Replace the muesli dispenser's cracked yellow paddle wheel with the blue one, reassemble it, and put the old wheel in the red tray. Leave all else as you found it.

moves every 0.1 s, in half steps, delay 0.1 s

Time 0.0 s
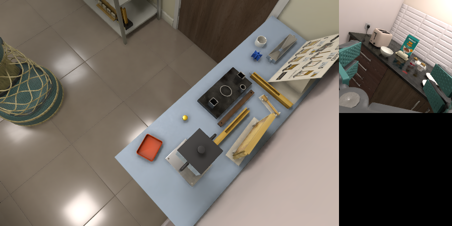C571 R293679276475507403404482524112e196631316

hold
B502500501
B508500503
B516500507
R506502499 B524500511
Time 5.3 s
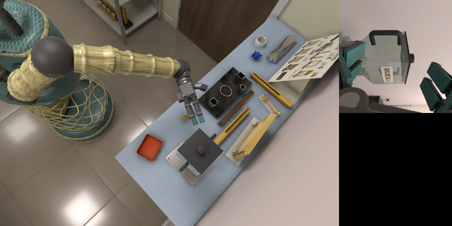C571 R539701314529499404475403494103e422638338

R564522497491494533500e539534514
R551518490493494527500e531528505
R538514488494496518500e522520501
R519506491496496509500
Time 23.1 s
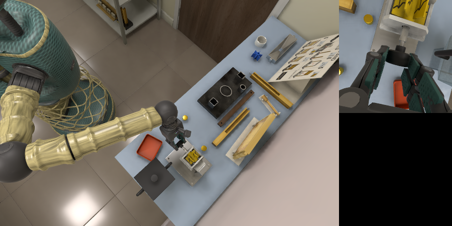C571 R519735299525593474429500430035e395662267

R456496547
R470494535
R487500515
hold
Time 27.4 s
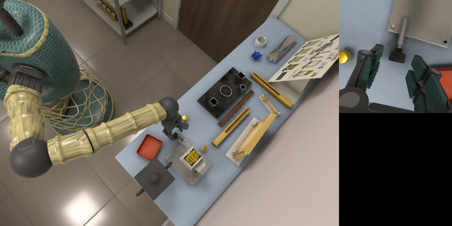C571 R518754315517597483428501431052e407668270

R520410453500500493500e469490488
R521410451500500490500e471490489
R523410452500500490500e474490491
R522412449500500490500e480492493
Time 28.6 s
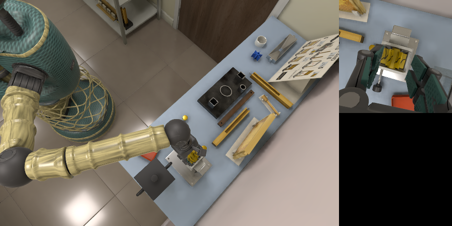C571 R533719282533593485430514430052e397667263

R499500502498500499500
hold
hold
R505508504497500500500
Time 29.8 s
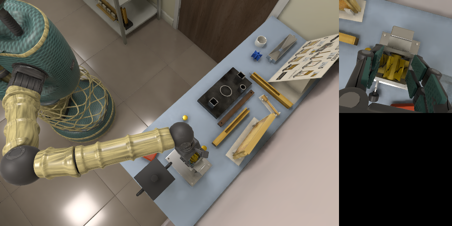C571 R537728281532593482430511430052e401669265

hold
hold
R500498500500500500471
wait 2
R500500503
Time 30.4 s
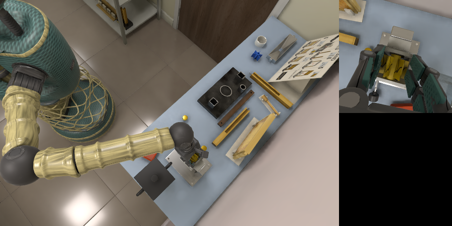C571 R537728281532593482430511430038e400669265

hold
hold
R499500502500500500492
hold
hold
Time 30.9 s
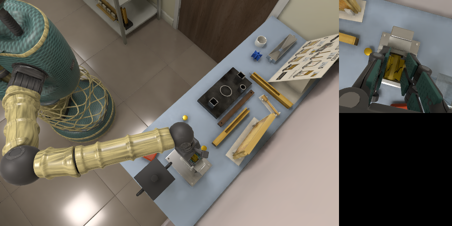C571 R537728281532593482430511430029e400669265

hold
hold
R499480502e502500501
R499460502e501494506
R499438502e499484512
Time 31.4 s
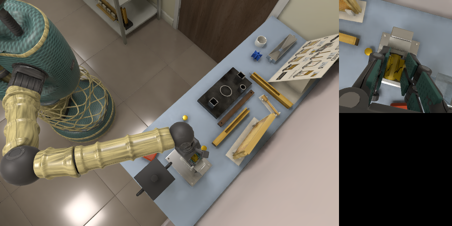C571 R537725281532593482430511430029e400669265

R495432506e498478513
R479444522499500502500e487476508
R457464538496498502500e473478500
R437492556496496502500
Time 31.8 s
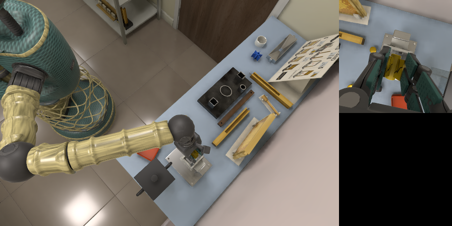C571 R534713284532593482430510429029e399665267

R425512566498496503500
R418532562498496503500
R417550549496494505500e454506471
R419566530498494506500e458522462
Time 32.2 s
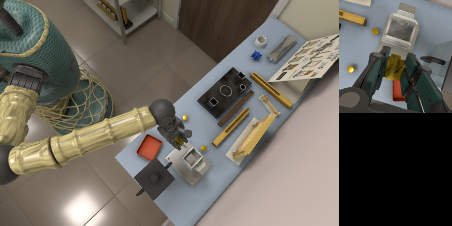C571 R518717296532593480432507427029e389661264

R422576515498494506500e459526461
R426582506496496505500e459530461
R431584499496496505500e464536461
R438582494499496504500e465538462
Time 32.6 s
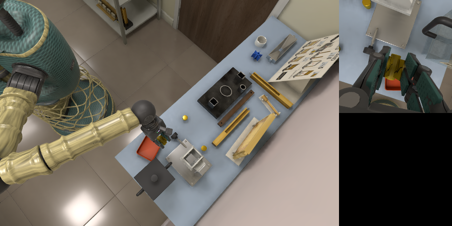C571 R501734299530593478435503424029e380666256

R443576493499496504500e469536465
R454560496498496503500e477530474
R467542498
R483522500
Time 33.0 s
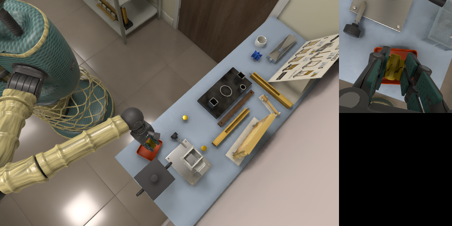C571 R490748298528593478437501422029e373674249

hold
R499498502
hold
hold
hold
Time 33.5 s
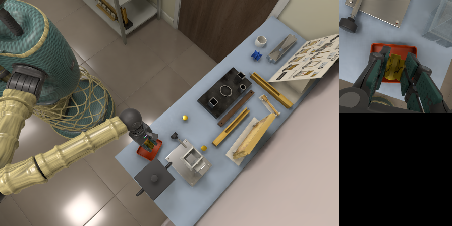C571 R489750298528593478437501422029e372675247

R502512501498500503500
R500524500
R500532500496500505500
R498532499
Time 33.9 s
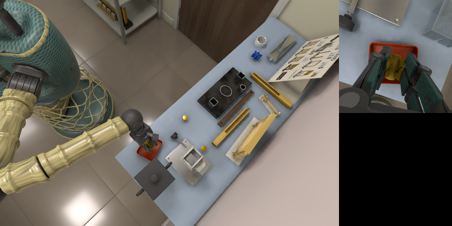C571 R489753298526594477437499422029e373675248

R500528500
R500520500e505510496
R499510502e504508498
Re503504500
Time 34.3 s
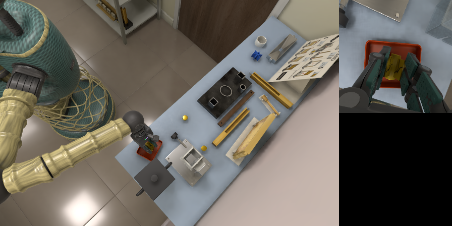C571 R489759297525594476437497422029e375676248

hold
R500504500
R500504500502500501517
hold
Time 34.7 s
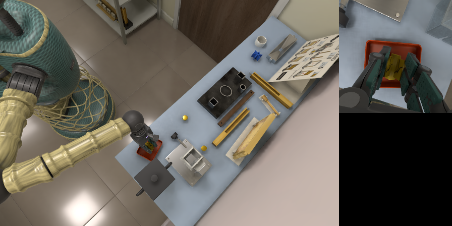C571 R489759297526594476437497422029e376676248

hold
hold
hold
hold
hold
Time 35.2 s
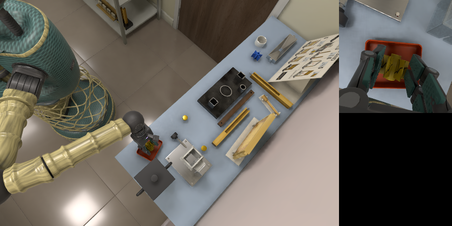C571 R489759297525594476437497422046e376676248

R500484500
R500464503
R503442510501502496500e488488503
R507428515503508490500e483486503
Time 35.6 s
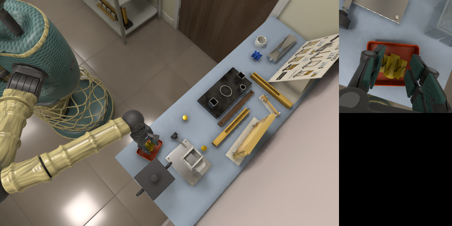C571 R489754297525594476437497422046e375675249

R512426521507514483500e482484504
R517432527510516475500e484484505
R519436531510518473500e486486505
R518436533510520473500e488484506
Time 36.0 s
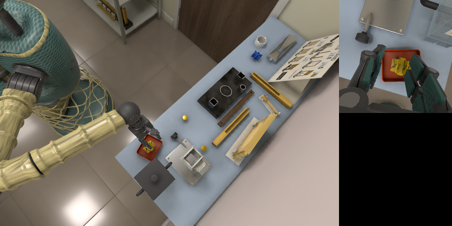C571 R492739302536591478430511429046e371672249

R520436534510520473500e493492502
R518438533510518473500e502510494
R519436531511520471500e504508495
R520438530513520472500e502496504
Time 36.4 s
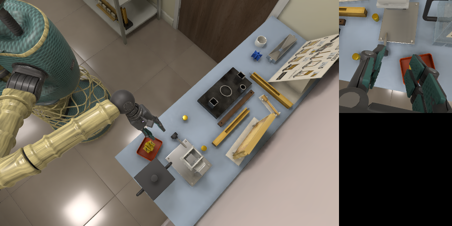C571 R496726309551583478425531442046e370671250

R519436531512518474500e509502501
R518436533510518473500e512504501
R516446526509516474500e510494507
R512458521507514480500e505486511
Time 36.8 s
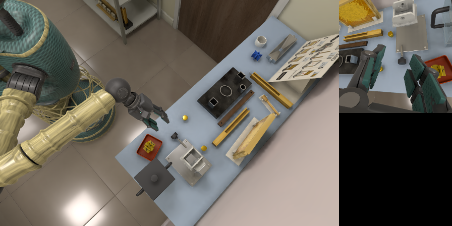C571 R500712315564573477426550456046e372671250

R507474515
hold
R500500500501500498500
hold
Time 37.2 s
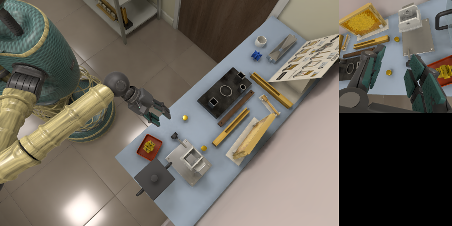C571 R502708318567570475427556461046e373668252

hold
hold
hold
B503500502
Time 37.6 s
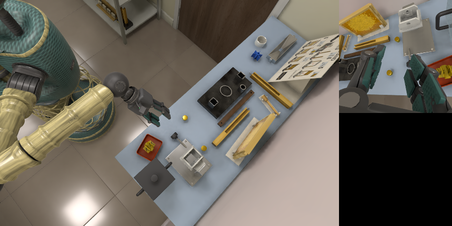C571 R502708318568569475427557461046e373669252

R500500500 B511500507
B522500516
B532501526
R506504505 B542501534
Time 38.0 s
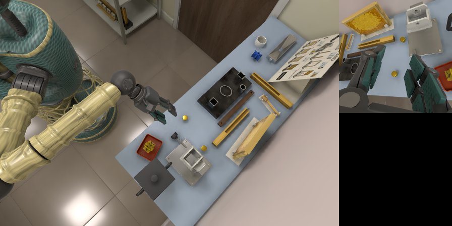C571 R510708322568569478429557459046e380669252

B551502538
B559502544
B564503548
B566503549
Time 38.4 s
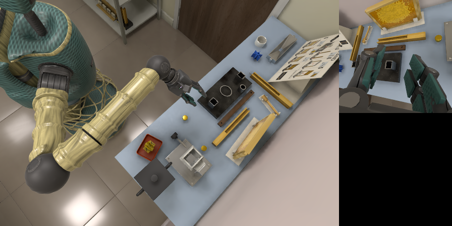C571 R543708345570570486434557451046e420668259

R499498504 B566503549
B566503548
R500500503 B562503545
B556502541
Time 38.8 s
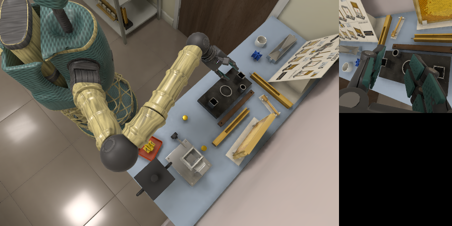C571 R583708382572570498443556440046e481668279

B548502535
B540501529
R497498500 B529501521
B518501513
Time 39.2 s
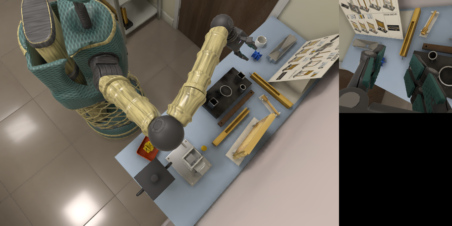C571 R601708403572570503448556436046e505668291

R494494495
hold
hold
hold
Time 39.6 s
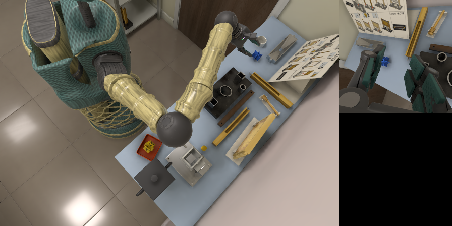C571 R604708406572569505449557435046e512669294

hold
hold
R511516508504508508504 B500500500
R527534517508518516500
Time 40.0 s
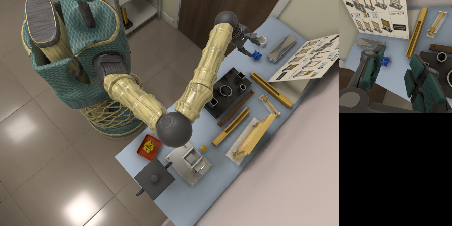C571 R604708406571570504448557436046e512669294

R540546524511522523500
R540546524512524524500
R538546523512524524500e544498552
R540548524512524524500e547504551
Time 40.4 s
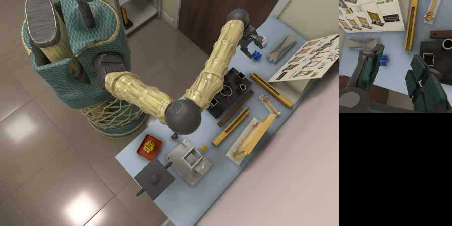C571 R612718411559581500430551451050e519665304

R540548524512526524500e545506550
R540548524514526525500
R538548523512524524500
R540548524512524524500
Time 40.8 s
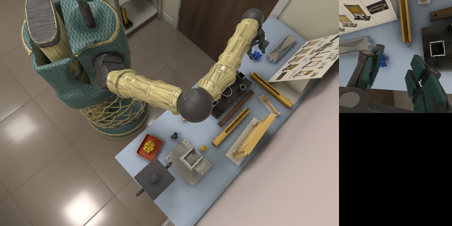C571 R621728416543590498413540470050e529667315

R540548524512524524500
R538546525512524524500
R540546524512524524500e545532543
R540548524512526524500e547538541
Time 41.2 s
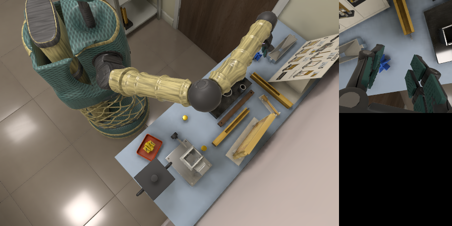C571 R629739421525597500404525490050e539670326

R540550524512526524500
R538546523514524522500
R535542523512522521500
R530538520511520518500
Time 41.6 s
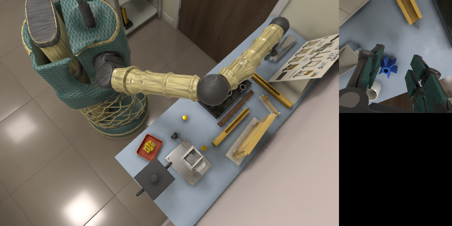C571 R638749425508599506401508510050e548678335

R518522513507512510500
R505506504
R497496500500500500500
hold
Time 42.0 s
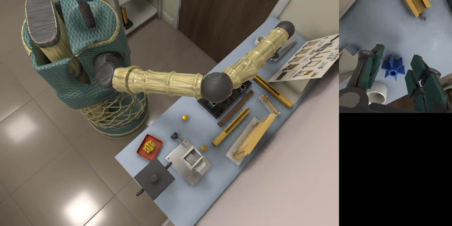C571 R641753427502599510402500517050e552682340

hold
R498516499
R497532500
R497544500e506520495
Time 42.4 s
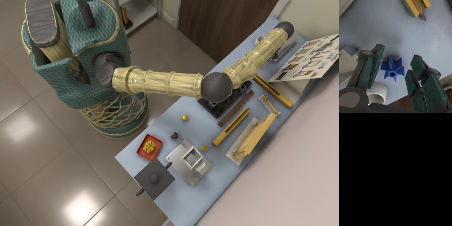C571 R641755427501599510402500517050e553683340

R497546500e508522493
R497544500
R496536502
R496522502498500499500
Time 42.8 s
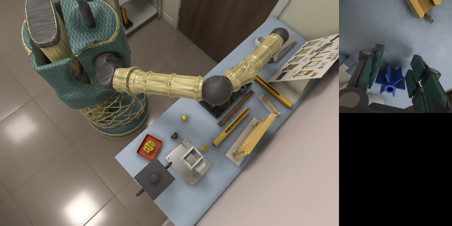C571 R641765427501599510402500517050e554687339

hold
R500498500
hold
R500500500500500500473
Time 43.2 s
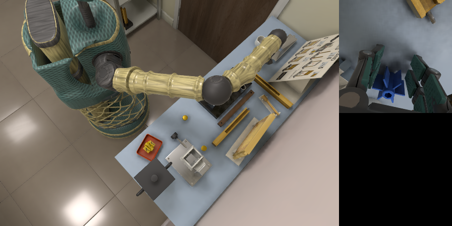C571 R640767427502600509402500517050e554687339

R499498502
hold
hold
hold
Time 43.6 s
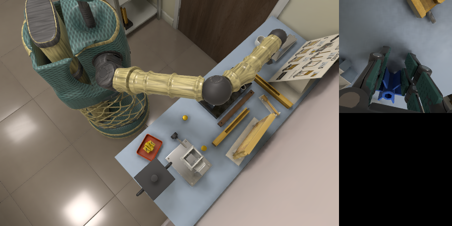C571 R640767428502600509402500517029e554687339

R500500500500500500492
hold
hold
R499498502
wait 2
R499498502
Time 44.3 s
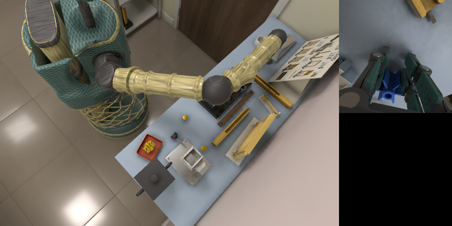C571 R640767428502600509402500517029e554687340

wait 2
R499482502492494494500
R498464499481486489500
R497452498475482487500
R496452492472480484500e487460525
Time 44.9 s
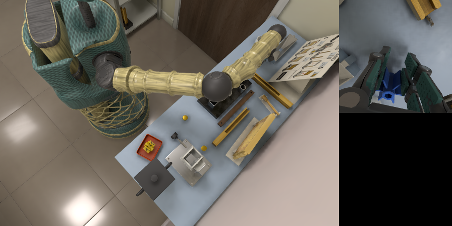C571 R640761427508600499401508509029e553681343

R495454486470480483500
R491456481470480483500
R488456479472480484500
R486458475472478484500
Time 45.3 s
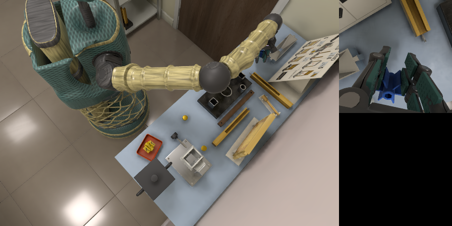C571 R639753424520596482402519493029e550674346

R487460471472480484500e474460498
R487460471472480484500e474462496
R487458471470480483500e472462497
R486456472470480483500
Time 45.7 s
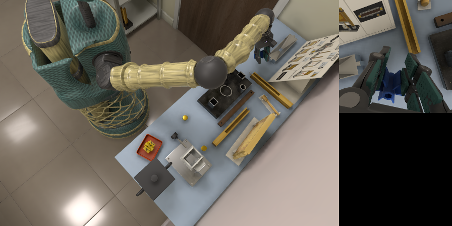C571 R637744418535588467407526473029e544665346

R486458472470480483500
R487458473472480484500
R487458473472480484500
R486458472472480484500e468470489
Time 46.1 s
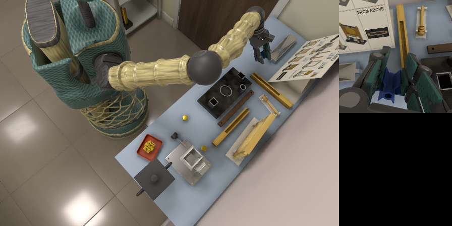C571 R634735411551574456417529453029e537656345

R486458472470480483500e469472485
R488460472472480484500
R487458473472480484500
R484458474472480484500
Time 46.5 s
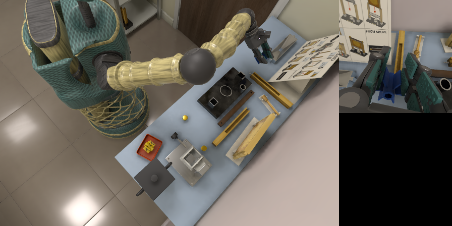C571 R631726405566558451429526435029e529650342

R486458472470480483500e463474483
R487458473470480483500e464478479
R487458473472480484500
R487458473472480484500
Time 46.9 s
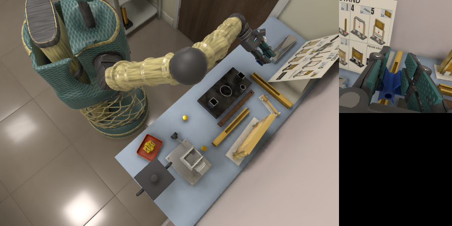C571 R628717399579538452443518420029e521644338

R484458474472480484500
R484458474472480484500e462484470
R487460473473480483500e463488466
R489464477475482484500e465490470
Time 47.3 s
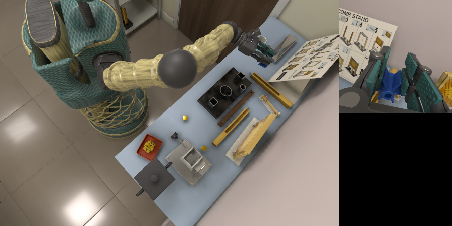C571 R625708393589519459458506410029e512639332

R492478487484490491500
hold
hold
R502500501500500500500
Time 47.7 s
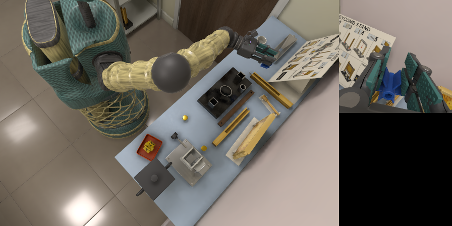C571 R624704391593510464464500407029e508638328

hold
R497498500 B494500495
B483500485
B470501475
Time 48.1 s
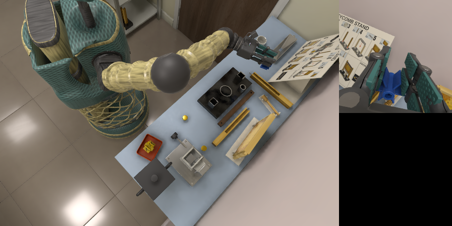C571 R623705388592511463463499407029e506638328

R494494495 B459501465
B451502459
R497498500 B443502452
B438503448
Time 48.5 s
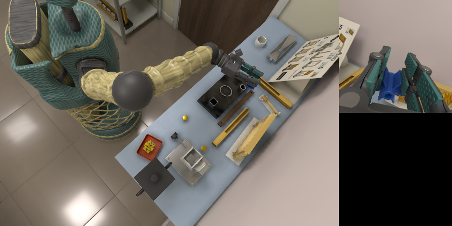C571 R599705358587511453453499412029e480638313

R493496500 B436503445
B434503445
B436503447
B443503451
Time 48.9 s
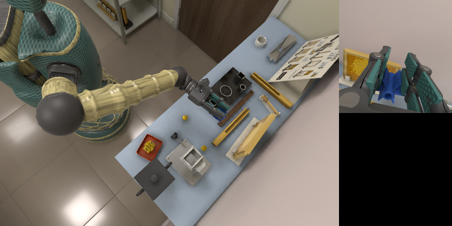C571 R553704316578510438438500422029e423638292

B450502458
R505502504 B460502468
B470501476
R505500504 B482501486
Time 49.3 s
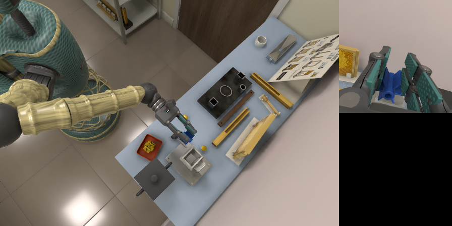C571 R525704297571510430430500429029e397638287

R506502505
hold
hold
hold
